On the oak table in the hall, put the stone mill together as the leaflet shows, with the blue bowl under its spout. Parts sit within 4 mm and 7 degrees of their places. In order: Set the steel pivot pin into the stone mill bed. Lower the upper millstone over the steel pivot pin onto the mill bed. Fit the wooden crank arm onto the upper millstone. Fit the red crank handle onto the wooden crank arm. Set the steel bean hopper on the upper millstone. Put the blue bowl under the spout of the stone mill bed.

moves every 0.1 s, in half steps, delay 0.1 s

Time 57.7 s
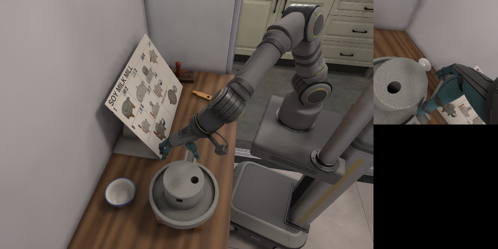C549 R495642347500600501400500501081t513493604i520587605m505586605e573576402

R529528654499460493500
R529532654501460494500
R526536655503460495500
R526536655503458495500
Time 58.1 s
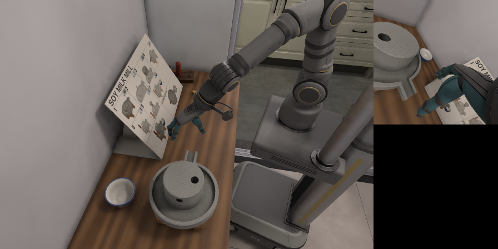C549 R501647373504600501403504477081t513492604i520587605m505586605e591569409

R525538654503458495500
R527538653503458495500
R526540651502458496500e492502541
R527542649502456496500e484506562
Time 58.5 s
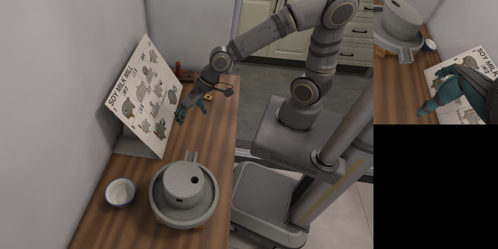C549 R504652394507600504409508459081t513492604i520587605m505586605e594569410

R527544649503456495500
R529546650503456495500
R529548650503458495500
R530550648505458496500
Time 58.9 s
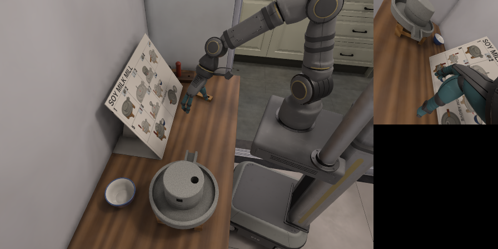C549 R509660419508599507423510437081t513492604i520587605m505586605e590571424

R530554648505458496500
R529556645505458494500
R527558640505458494500
R526558630506462496500
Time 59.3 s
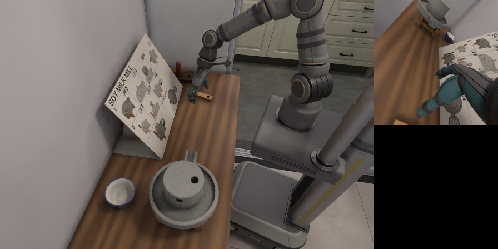C549 R513668441509599511439514422081t513492604i520587605m505586605e587578439

R521556608506468496500
R519550582505474498500
R510534550
hold
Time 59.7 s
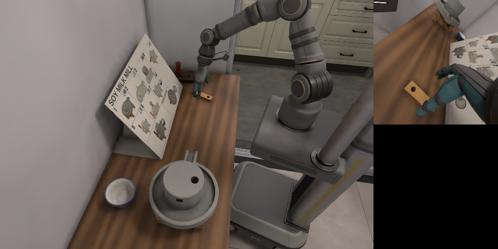C549 R516676455508599514451516414081t513492604i520587605m505586605e585584448

R502506510
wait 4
R498500499
hold
hold
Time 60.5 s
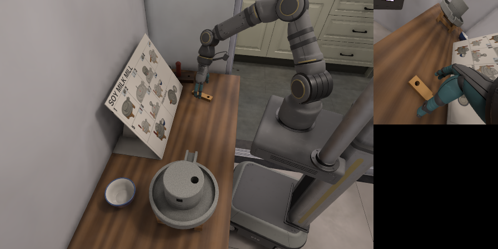C549 R517677457508599515453517413081t513492604i520587605m505586605e584586449

R498500499
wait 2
R500522500t500505500i500494500m500494500
R502544501t500511500i500488500m500489500
R501556503t500512500i500488500m500488500
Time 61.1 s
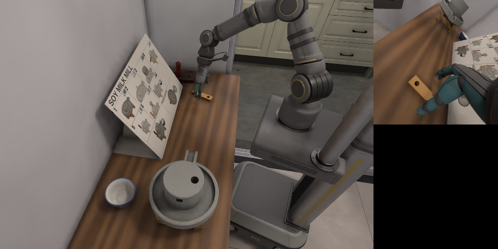C549 R516679457508599515453517413076t513495605i520583605m505584605e584586450

R500552500t500511500i500489500m500488500
R499536502t500511500i500489500m500488500
Rt500506500i500496500m500497500
R500508500500498500500t501519498i500491500m500492499
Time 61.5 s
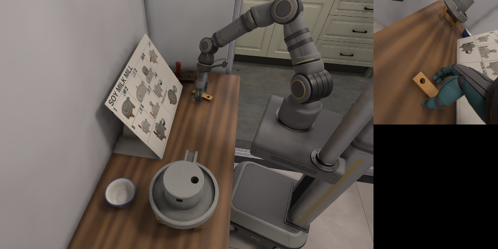C549 R516686457508599515453517413047t513509605i520568605m505569605e582590453

R500502500t500503500i500497500m500497500
Rt500508499i500494499m500494499
Rt499496500i500501500m500499500
R500500500498500499500i500501500
R502500501494500495500
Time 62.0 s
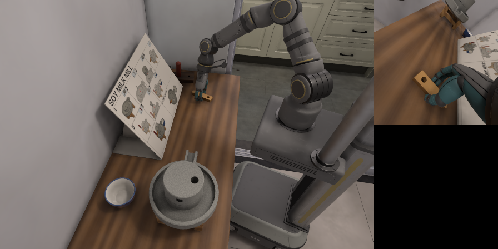C549 R516687457508599515454517413033t513518604i520563605m505563605e582590453

R502500501488502487500
R501498503480502481500
R501498503476502477500
R501500503474502476500
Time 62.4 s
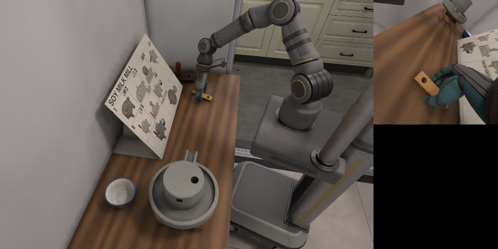C549 R517687457513599510454515412037t512515604i520564605m505564605e580592454

R501500503474502476500
R502500501477502479500
R502500501480502483500
hold
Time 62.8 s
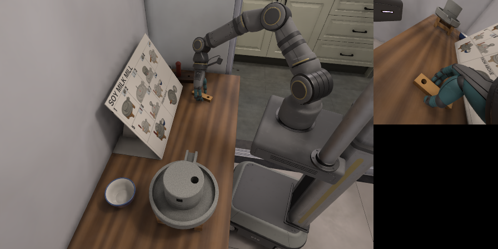C549 R517687457525597496455508411037t512515604i520564605m505564605e576599457

hold
R500500500497500496500
hold
hold
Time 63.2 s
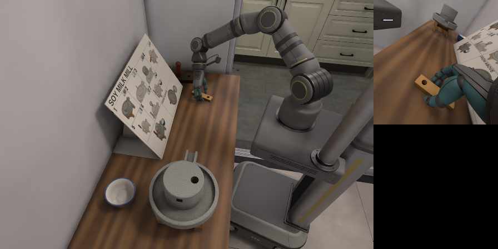C549 R518687457529595491454506411037t512515604i520564605m505564605e574602458

hold
Rt500502500i500498500m500498500
Rt500505500i500495500m500496500
hold
Ri500496500m500496500
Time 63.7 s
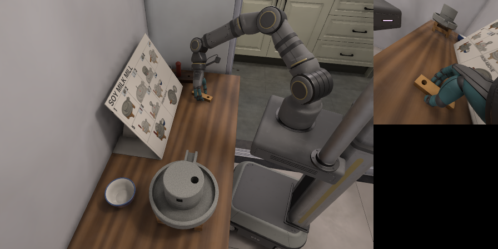C549 R517687457530595491454506411032t512517604i520561605m505562605e574602458

Rt500503500i500496500m500496500
Rt500503500i500496500m500496500
Rt500503500i500496500m500496500
Rt500499500i501500500m500496500
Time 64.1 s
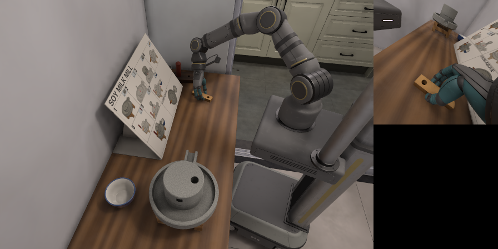C549 R517687457530595491454506411025t512520604i520557605m505557605e574602458

Rt501500500i500499500m500501500
Rt501508498i500497499m500498499
Rt501516496i499493498m500495498
Rt501519495i499491498m500492497
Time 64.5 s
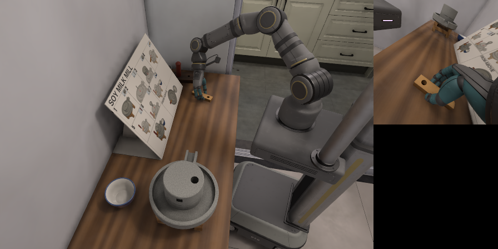C549 R517687457530595491454506411023t513521604i520556605m505556605e574602458

R500496500
R499476493500504500500i499490497m499491497
R496452482500508500500
R492434451500516500500t502517495i498490497
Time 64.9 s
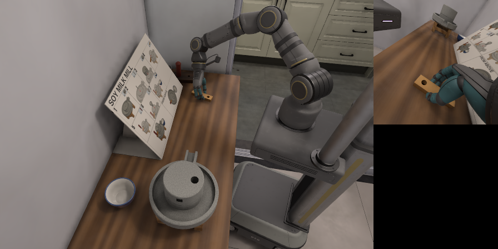C549 R517685456530595490454506412021t512522604i521556605m505556605e574601458

R486426418500522500500
R482426390500526500500
R480428373500528500500
R479432366500530500500
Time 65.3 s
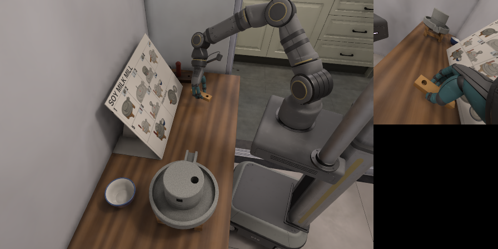C549 R515674444529595488444506417021t512522604i520556605m505555605e578592452

R478436363498530499500
R477438360498530499500
R477438360498530499500
R478440358500530500500
